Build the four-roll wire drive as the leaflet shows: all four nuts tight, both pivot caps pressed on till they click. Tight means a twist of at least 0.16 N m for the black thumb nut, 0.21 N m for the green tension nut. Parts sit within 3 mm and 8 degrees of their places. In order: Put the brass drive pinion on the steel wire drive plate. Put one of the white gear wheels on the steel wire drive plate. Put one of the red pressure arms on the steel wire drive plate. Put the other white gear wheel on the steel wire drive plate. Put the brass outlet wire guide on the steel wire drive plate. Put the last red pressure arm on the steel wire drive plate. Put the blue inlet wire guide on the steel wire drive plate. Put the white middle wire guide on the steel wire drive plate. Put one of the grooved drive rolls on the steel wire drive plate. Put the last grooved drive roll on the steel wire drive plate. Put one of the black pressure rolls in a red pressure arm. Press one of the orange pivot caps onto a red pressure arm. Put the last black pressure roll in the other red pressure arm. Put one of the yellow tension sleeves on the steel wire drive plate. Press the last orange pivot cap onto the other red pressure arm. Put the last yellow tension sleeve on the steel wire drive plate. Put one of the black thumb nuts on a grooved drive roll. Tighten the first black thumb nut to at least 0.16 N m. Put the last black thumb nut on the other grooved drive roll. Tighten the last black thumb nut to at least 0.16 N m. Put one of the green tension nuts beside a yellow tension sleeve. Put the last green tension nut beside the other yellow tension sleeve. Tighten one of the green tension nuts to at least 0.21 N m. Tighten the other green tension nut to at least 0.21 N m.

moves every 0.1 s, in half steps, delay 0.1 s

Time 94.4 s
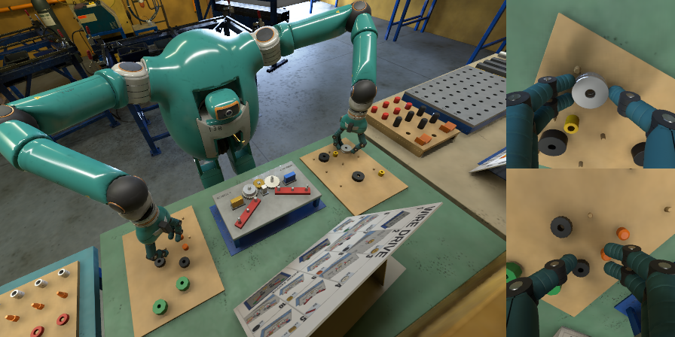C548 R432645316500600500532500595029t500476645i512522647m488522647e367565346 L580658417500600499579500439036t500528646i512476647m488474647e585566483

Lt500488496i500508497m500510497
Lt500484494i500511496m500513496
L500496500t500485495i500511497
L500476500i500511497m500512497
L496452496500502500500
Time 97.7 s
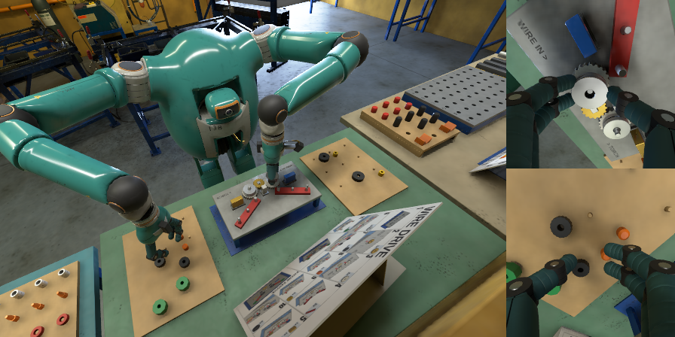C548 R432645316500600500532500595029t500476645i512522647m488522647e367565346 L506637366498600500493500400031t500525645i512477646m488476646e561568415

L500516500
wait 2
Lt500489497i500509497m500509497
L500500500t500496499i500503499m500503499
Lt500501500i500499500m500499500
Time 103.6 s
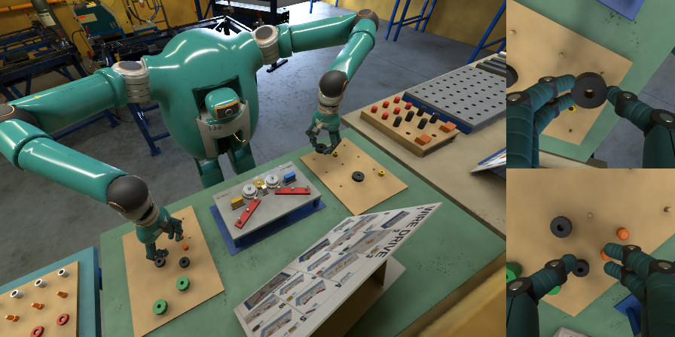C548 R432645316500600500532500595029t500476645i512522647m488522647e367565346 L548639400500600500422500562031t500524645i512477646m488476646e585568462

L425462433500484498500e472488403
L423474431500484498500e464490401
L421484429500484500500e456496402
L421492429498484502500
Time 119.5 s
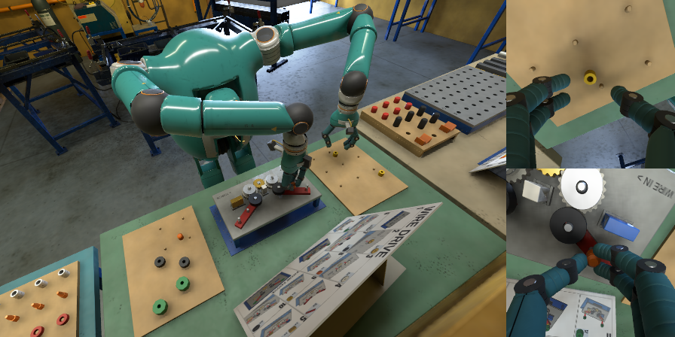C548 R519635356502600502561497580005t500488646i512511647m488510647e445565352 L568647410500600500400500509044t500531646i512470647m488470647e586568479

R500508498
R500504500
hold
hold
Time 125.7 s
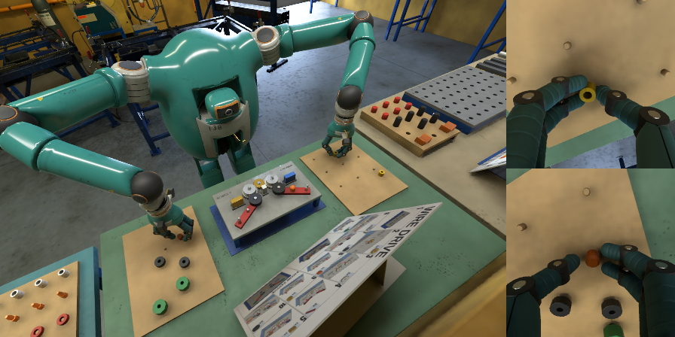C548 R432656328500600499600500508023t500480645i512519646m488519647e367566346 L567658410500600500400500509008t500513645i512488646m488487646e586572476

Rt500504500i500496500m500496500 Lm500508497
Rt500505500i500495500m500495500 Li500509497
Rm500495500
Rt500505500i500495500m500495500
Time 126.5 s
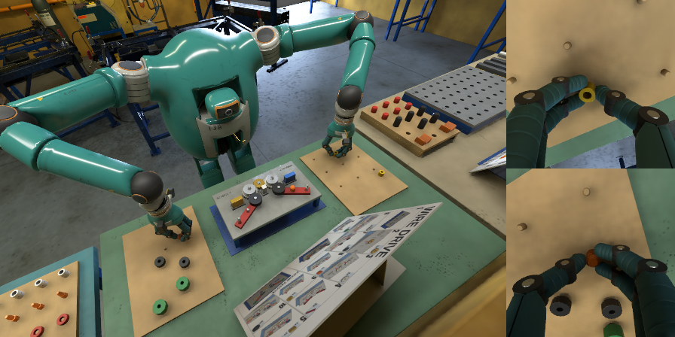C548 R432656328500600499600500508008t500487646i512512647m488512647e367566346 L567658410500600500400500509007t500512645i512488647m488487646e586572476

Rt500506497i500497498m500495498
Rt500509496i500496497m500494497
Rt500507497i500497498m500496498
R500496500i500496499m500495498
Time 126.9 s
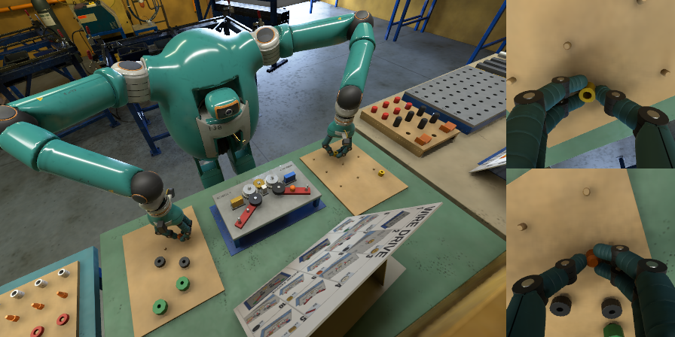C548 R432656328500600499600500508006t500488645i512511646m488511647e367566346 L567658410500600500400500509007t500512645i512488647m488487646e586572476

R500478500
R504454500500502500500i500495499
R522430503500508500500i500495498m500494498e506466504
R542418508500516500500e522462499
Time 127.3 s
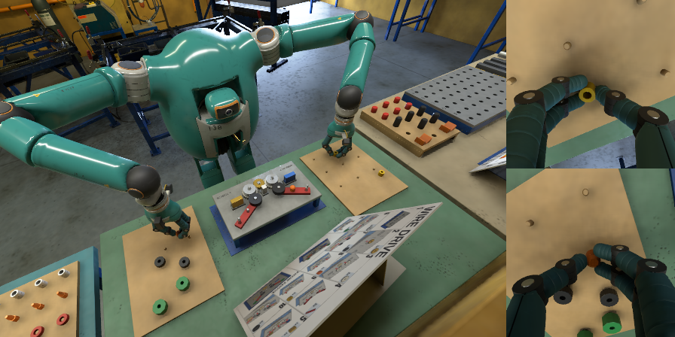C548 R433650328500600499600500507006t500488645i512511647m488511647e366564347 L567658410500600500400500509007t500512645i512488647m488487646e586572476

R567426515500526500500t500507498i500495498e544468490
R585438517500534500500
R595454520500538500500
R599462520498538498500t500507497i500495498
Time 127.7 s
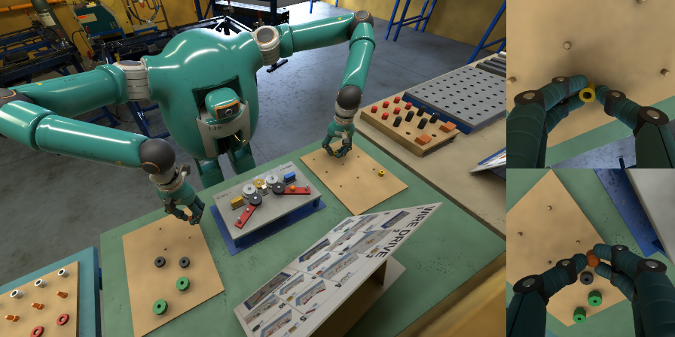C548 R448635331500600499599499486006t500488645i512511646m488511647e375557345 L567658410500600500400500509007t500512645i512489647m488487646e586572476

R603472520498538498500
R605482522500538498500t500508497i500494498m500493498e600488490
R605492522500536498500e602490496
R599500520500534498500m500493497e596498502
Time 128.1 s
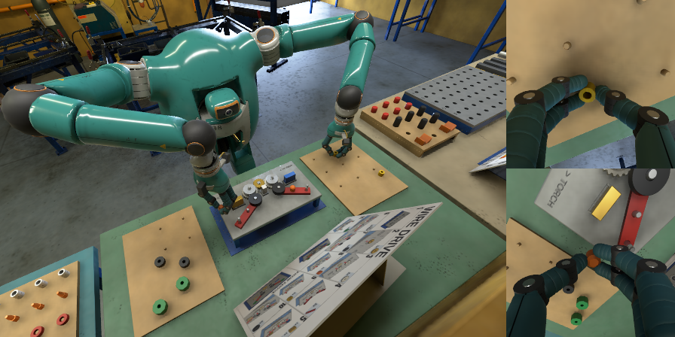C548 R471629336501600498591498459006t500488645i512511646m488511647e395554342 L567658410500600500400500509007t500512645i512489647m488487646e586572476

R577506515498526498500
R548510510498516498500
R522510505500508498500
hold
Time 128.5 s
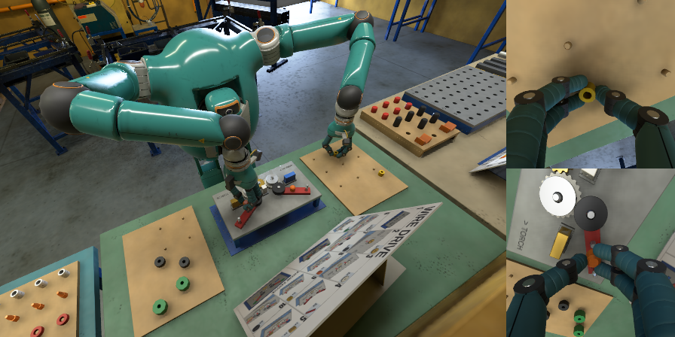C548 R485631339501600497583498444006t500488645i512511647m488511647e412554342 L567658410500600500400500509007t500512645i512489647m488487646e586572476

hold
hold
R498512500500500498500
R498522500
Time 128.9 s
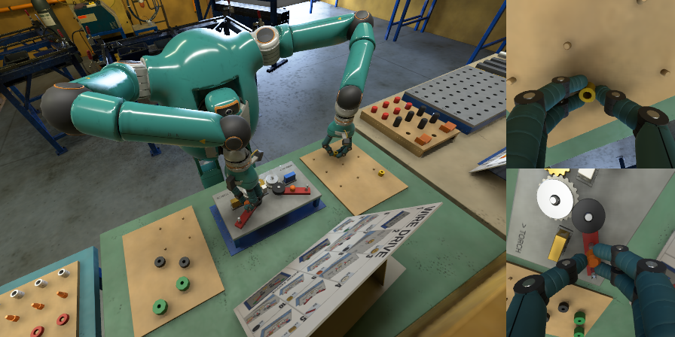C548 R486631339502600497583497444006t500488645i512511647m488511647e412555342 L567658410500600500400500509007t500512645i512489647m488487646e586572476

R498522500500500498500
R500518500
R500516500
R500512500
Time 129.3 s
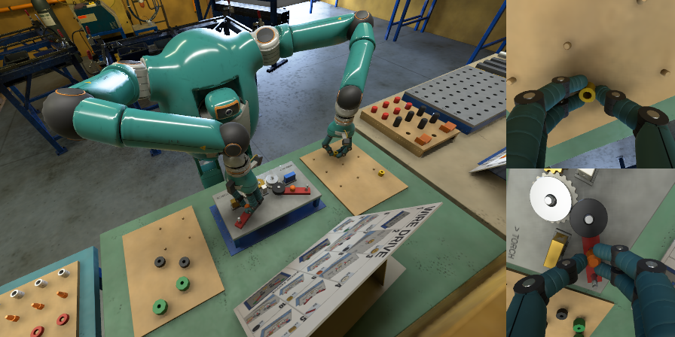C548 R485635339503600497582496444006t500488645i512511647m488511647e412557341 L567658410500600500400500509007t500512645i512489647m488487646e586572476

R500506500
hold
hold
hold
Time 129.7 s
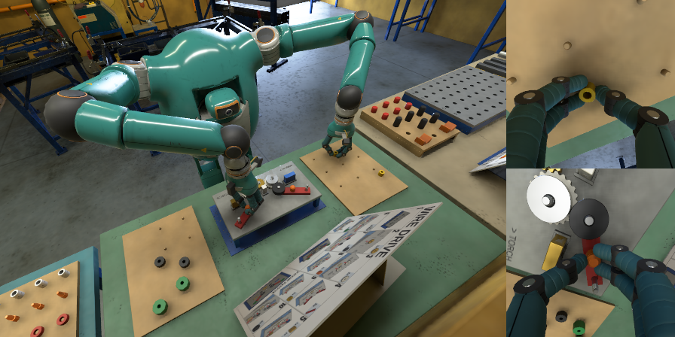C548 R485636339503600497582496444006t500488645i512511647m488511647e412558341 L567658410500600500400500509007t500512645i512489647m488487646e586572476

R500504500t500512495i500491496m500490496
R500510500t500514493i500489495m500489495
R500512500i500488495m500488495
R500512500
R500512500t500513494
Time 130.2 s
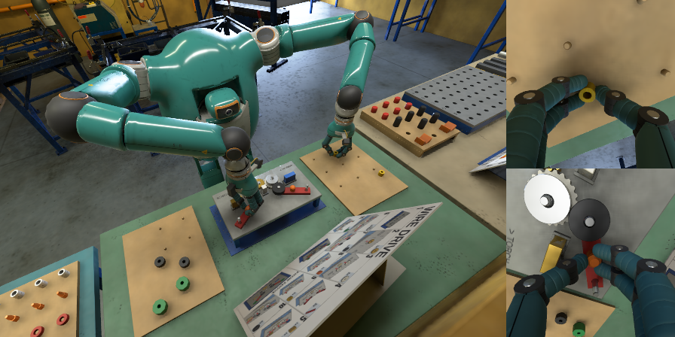C548 R485638339503600497583496444004t500489645i512510646m488511646e412559341 L567658410500600500400500509007t500512645i512489647m488487646e586572476

R500514500
R500516498500500500500
R500518498
Ri500491497
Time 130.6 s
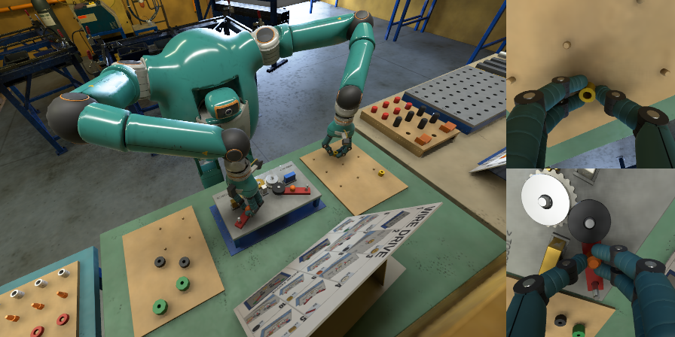C548 R486639339504600497583495444004t500489645i512509645m488510646e412559341 L567658410500600500400500509007t500512645i512489647m488487646e586572476

R500516498
hold
hold
R500510498
R500502498
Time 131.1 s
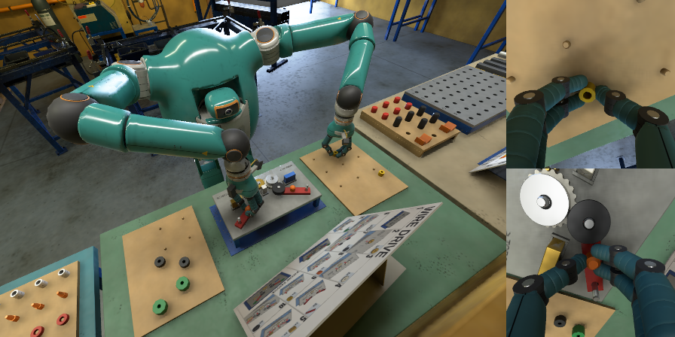C548 R486639339504600497582495444004t500489645i512508645m488510646e412560341 L567658410500600500400500509007t500512645i512489647m488487646e586572476

R500498498
R500494498
R500494498 Li500508497m500509496
Ri500490496 Lt500494498i500505498m500506497
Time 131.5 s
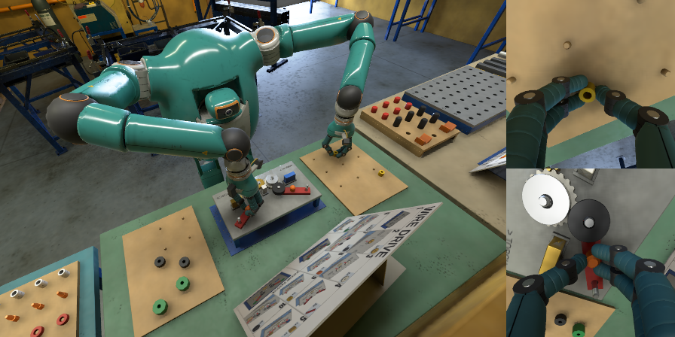C548 R486638339503600497583496444004t500488645i512509646m488510646e412559341 L567658410500600500400500508007t500512645i512489647m488487646e586572476

hold
hold
Rt500508497i500495498m500495498 L500476500
R500500500t500500499i500500501m500499500 L496450498
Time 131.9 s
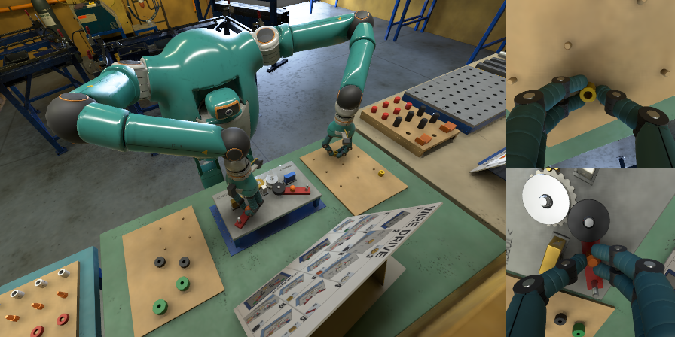C548 R486638339503600497583495444004t500488645i512509646m488510646e412559341 L567657410500600500400500508008t500513646i512489647m488487646e586572476

Rt500499500i500502500m500502500 L479432483
R500498500t500498500i500503500m500503500 L461428466502498500500t500492497i500506498m500506498
R500480498t500497499i500504499m500504499e498484504 L442438444
R496462496500496500500t500493500i500508500m500507500e492474504 L429454433500496500500
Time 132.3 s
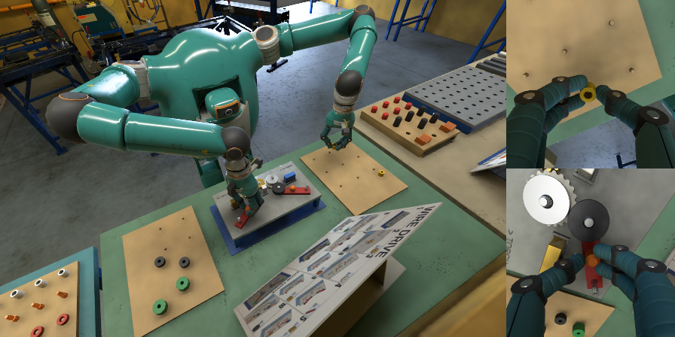C548 R486638339503600497583495444010t500485646i512512647m488513646e412559341 L561643405500600500400500508008t500513646i512489647m488487646e586568474

R471458481500474502500t500495500 L423460429500496500500t500491496i500507497m500507498
R447466466500448502500 L421462429e482496401
R430478453500432502500t500499500 L419466427500498500500e474490399
R420496447500422502500 L419474427500496498500
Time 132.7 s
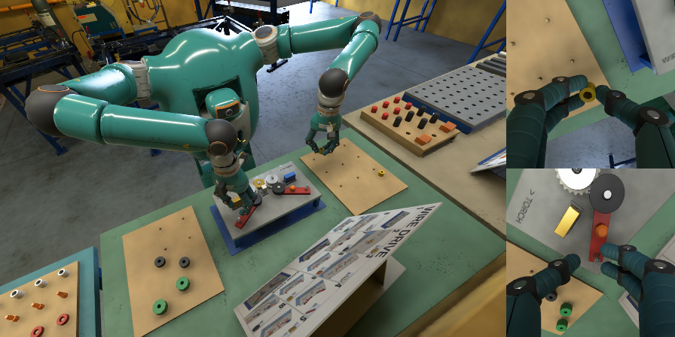C548 R480630335503600497592496461021t500480645i512518647m488519647e405555341 L547635392500600500400500506008t500513645i512489647m488487646e584568455

R416514445500418504500 L419486427500496500500
R420514443498416502500 L419486425500496500500
R422524447500416502500e440516504 L417494425500496500500
R422534449500418504500e448518506 L417500425
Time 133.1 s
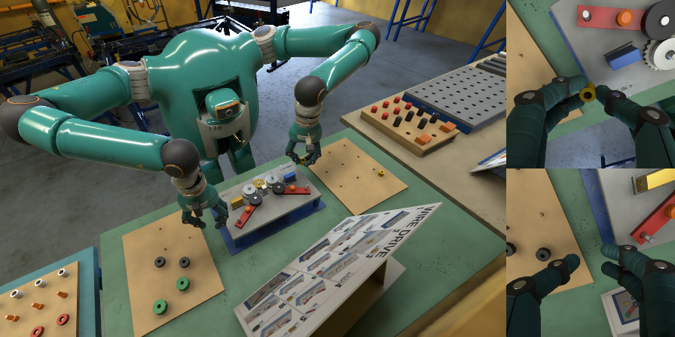C548 R460631322503600498596498527022t500480645i512519647m488519647e389559341 L527630373501600501400501502008t500513645i512489646m488487646e575567433

R424538449500418502500e452522506 L417502427498498500500
R426538449500418502500 L417500425498496498500
R426542451500420502500 L417502427t500491496m500508497
R430538453500424502500 L419500425498496500500
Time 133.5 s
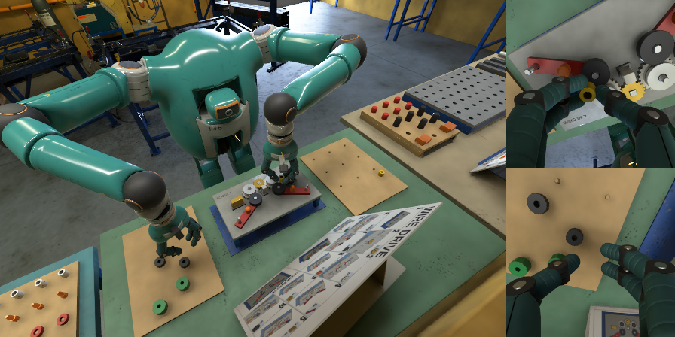C548 R444640311502600500564499577022t500480645i512519647m488519647e378563342 L509630357502600501400502500008t500513645i512489646m488487646e560569414

R445530464500440502500 L419500425
R465520475500458500500 L419500427500498500500i500508497
R483508487500478500500 L419502427500498498500
R494502496 L423502431498496498500
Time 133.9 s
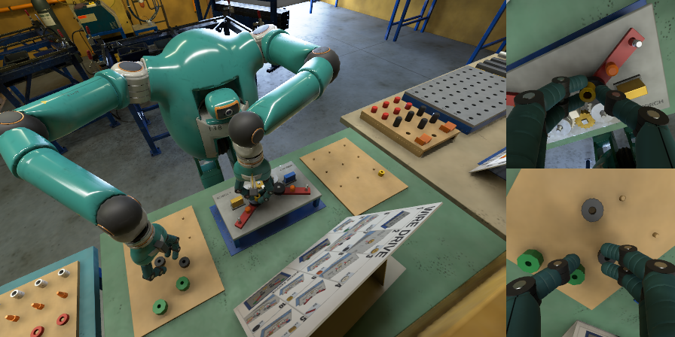C548 R433645304501600501529499596022t500480645i512519647m488519647e373568343 L492630341502600501400502498007t500512645i512489646m488487646e539570400

L440506448
L463510467
L485508483
hold
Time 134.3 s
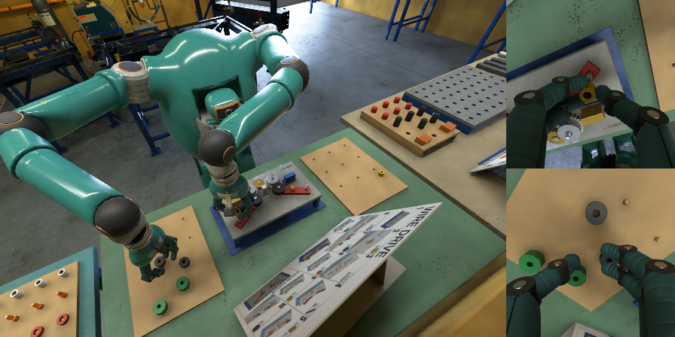C548 R432645304500600501528499596022t500480645i512519647m488519647e372568343 L480632331503600501400503496007t500512645i512489646m488487646e519572393

hold
hold
L502506496498498502500
L504512494
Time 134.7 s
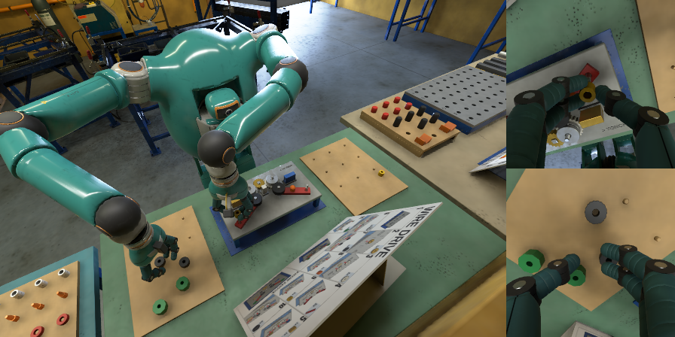C548 R433645304500600500528499596022t500480645i512519647m488519647e372568343 L480632330502600500400502496007t500512645i512489646m488487646e518572393

L504514496498500502500
L500512498
L500508500
hold
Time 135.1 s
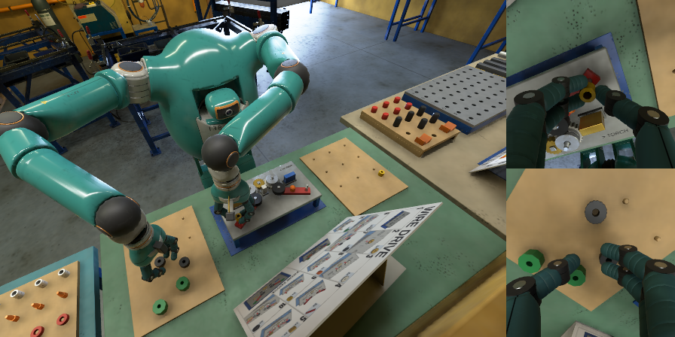C548 R433645304500600501528499596022t500480645i512519647m488519647e372568343 L481634330501600499400501496007t500512645i512489646m488487646e519574393

hold
hold
L500510500
L500520500
L500526500
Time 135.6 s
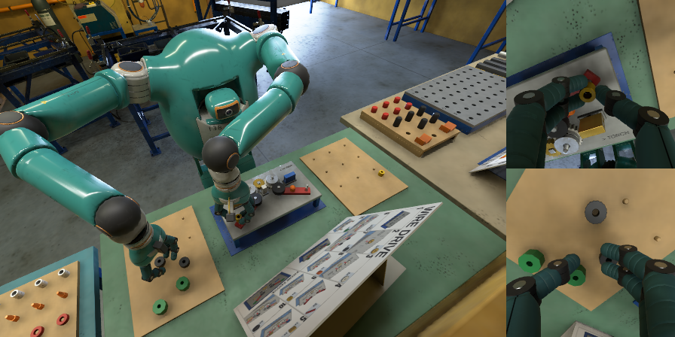C548 R433645304500600500528499596022t500480645i512519647m488519647e372568343 L481636330501600499400501496007t500512645i512489646m488487646e519574393

L500522500
L500514500
hold
hold
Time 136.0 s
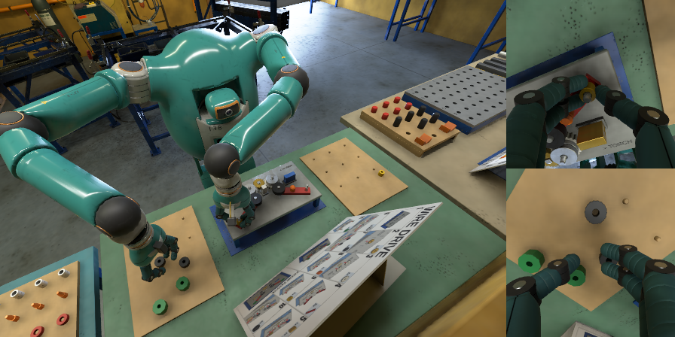C548 R433645304500600501528499596022t500480645i512519647m488519647e372568343 L481640330501600499400501496007t500512645i512489646m488487646e519577393

Rt500496500i500504500m500504500 L500500500t500493497i500505498m500506497
Rt500493500i500507500m500507500 L500498500502500500500t500498499i500502499m500502499
Lt500501500i500499500m500499500
L500496500t500502500i500498500m500498500
Ri500502500 L500476500t500503500i500497500m500497500
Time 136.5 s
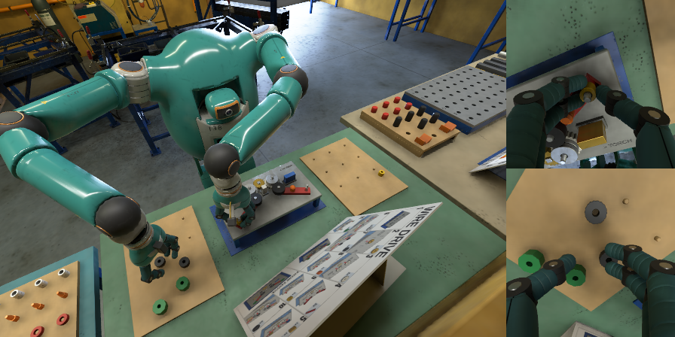C548 R433645304500600501528499596033t500474645i512524647m488525647e372568343 L481640330501600500400501496010t500514645i512488647m488486646e519577393

R504500502 L506456502t500504500i500496500m500496500
R516500509498500500500 L535452515t500506500i500493500m500493500
R531500519e516494495 L567462529m500496501
R535500521e518492495 L590480538
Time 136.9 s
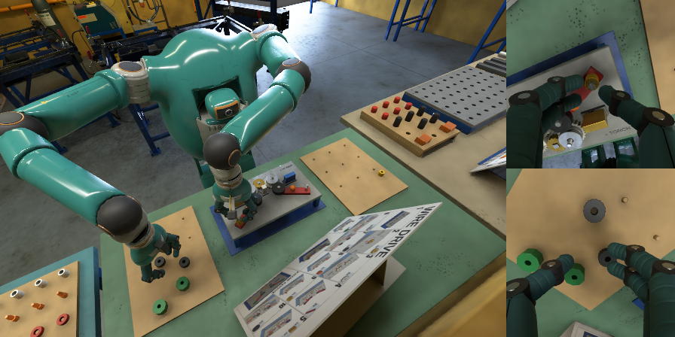C548 R434645305501600500528500596036t500473645i512526647m488526647e373568343 L483632331501600500400501496019t500518645i512483647m488482646e523572394

R531500519498500500500 L600494542
R516502511 L602500544
L600500544
L600500544
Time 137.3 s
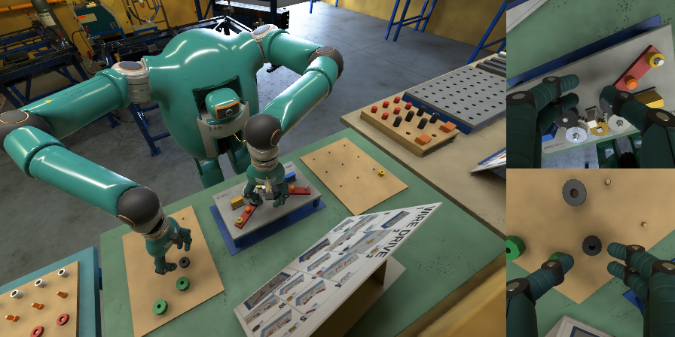C548 R440645308500600499528501596036t500473645i512526647m488526647e376567342 L504630340501600499400501496025t500521645i512480647m488480647e544570402

R500500500 L600500544
L600500542
L602500542500500502500
L600502544
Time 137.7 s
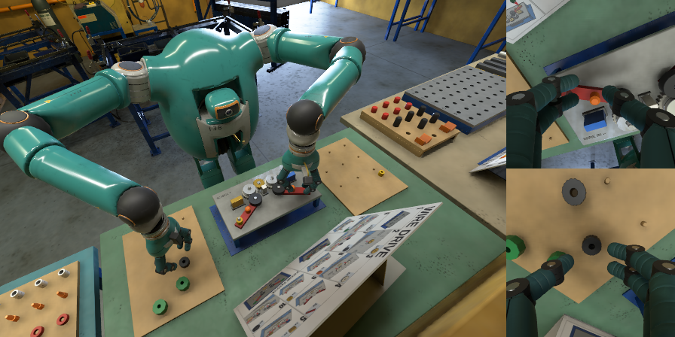C548 R440645308501600499528501596036t500473645i512526647m488526647e376567342 L526630350501600499400501496025t500521645i512479647m488480647e561570414

L600504544e551494566
L600508544502500500500
L600514542
L598524544
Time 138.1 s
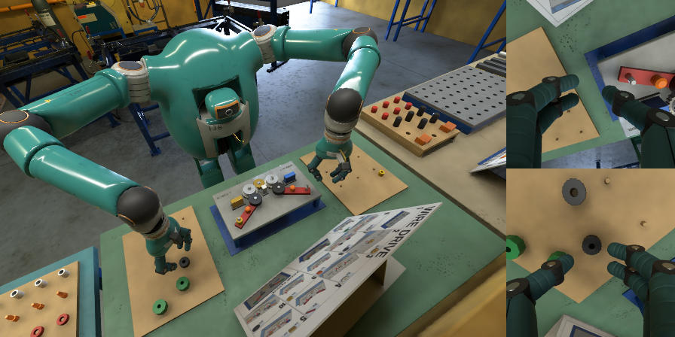C548 R440645308501600499528501596036t500473645i512526647m488526647e376567342 L548630359500600499400500496025t500521645i512479647m488480647e573569429

L598526542
L598528542500500500500
L596530542
L598532542
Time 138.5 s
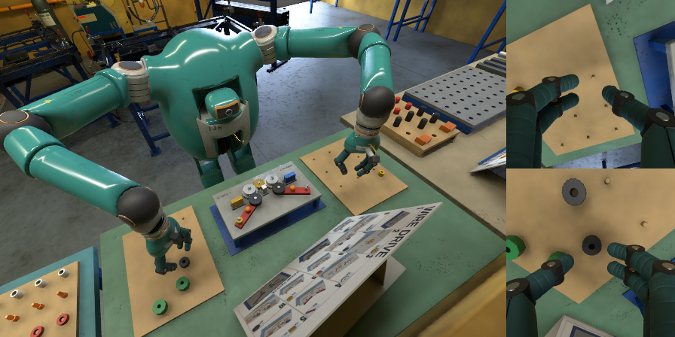C548 R440645308501600499528501596036t500473645i512526647m488526647e376567342 L569636369500600500400500496025t500521645i512479647m488480647e580572442

L598532542
L594530540500500500500
L590528538
L571524531
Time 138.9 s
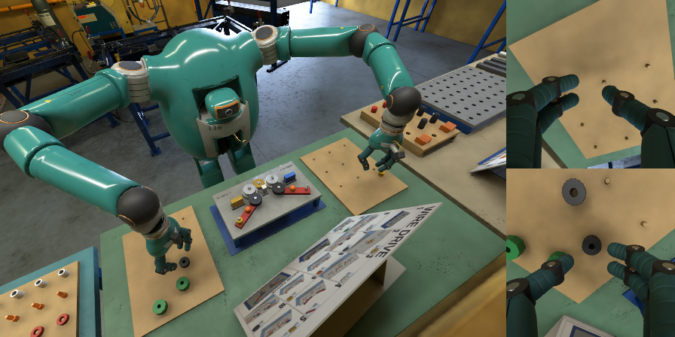C548 R440645308501600499528501596036t500473645i512526647m488526647e376567342 L590643378500600500400500496025t500521645i512479647m488480647e583575451

L547516522500500500500
L524508511
hold
hold
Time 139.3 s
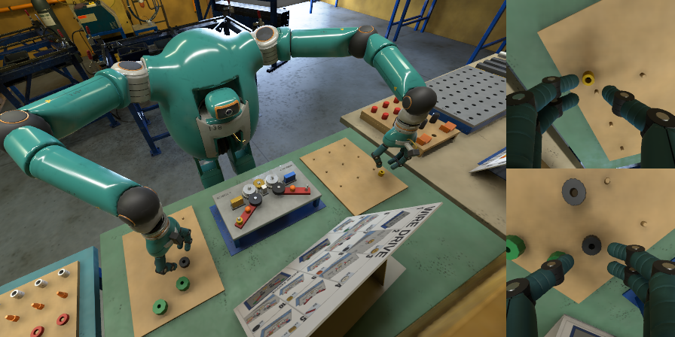C548 R440645308501600499528501596036t500473645i512526647m488526647e376567342 L601646383499600500400499496025t500521645i512479647m488480647e584577454

hold
R500516500 L498516502e500498498
R502534500 L498534504
R500546500 L498544504
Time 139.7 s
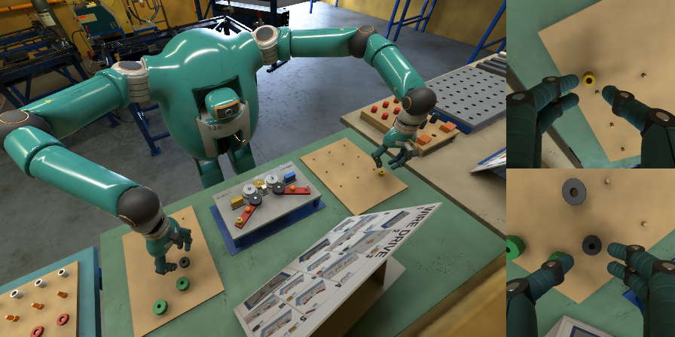C548 R440646308501600499528501596036t500473645i512526647m488526647e376567342 L601648383500600500400500496025t500521645i512479647m488480647e584577454

R500542500 L498544502
R500532500 L500532502
R500522500 L500522500
L500510500
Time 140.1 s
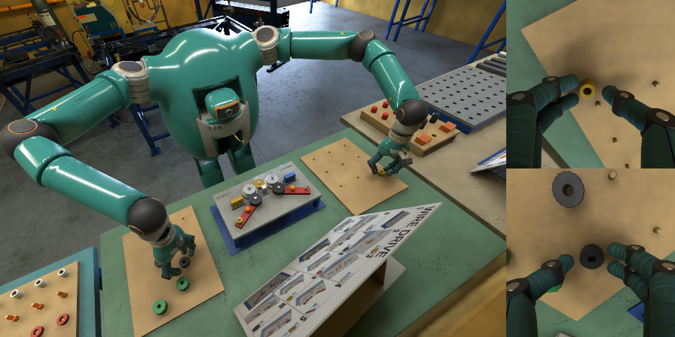C548 R440655308500600499528501596036t500473645i512526647m488526647e378572341 L601656384500600500400500496025t500521645i512479647m488480647e584580454

R500504500 L500504500
hold
hold
Lt500496500i500504500m500505500
Lt500495500i500505500
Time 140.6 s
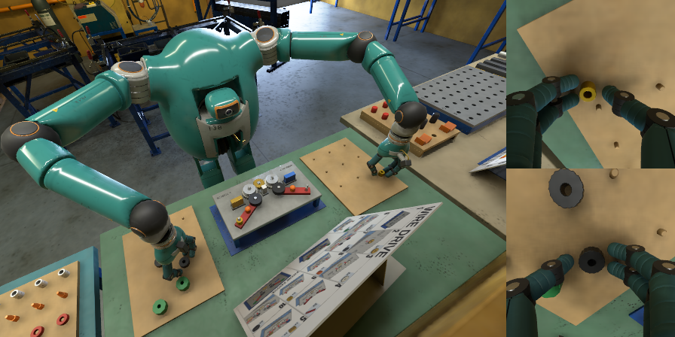C548 R440657308500600499528501596036t500473645i512526647m488526647e378573341 L601658384500600500400500496024t500521645i512480647m488480647e584581453

Lt500495500i500505500m500506500
Lt500495500i500505500m500506500
Lt500495500i500505500m500506500
Lt500495500i500505500m500506500
